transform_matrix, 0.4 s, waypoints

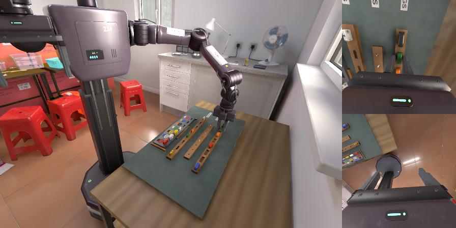R 373 -239 422, 0 0 -100, 0 -100 0, 110. L 510 444 43, 0 0 -100, 97 26 0, 21. Base. Camera 841 -242 536, -64 58 -50, 66 75 3
right matrix: 1.000 0.000 -0.002 0.373 0.000 -1.000 0.000 -0.239 -0.002 0.000 -1.000 0.422; gripper: 0.110
left matrix: -0.260 0.966 0.000 0.510 0.966 0.260 -0.004 0.444 -0.003 -0.001 -1.000 0.043; gripper: 0.021
base: 0.000 0.000 0.000

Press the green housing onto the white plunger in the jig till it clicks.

right matrix: 1.000 0.000 -0.001 0.373 0.000 -1.000 0.001 -0.239 -0.001 -0.001 -1.000 0.422
left matrix: -0.262 0.965 0.004 0.510 0.965 0.262 -0.004 0.443 -0.005 0.003 -1.000 0.043; gripper: 0.000
base: 0.000 0.001 0.000
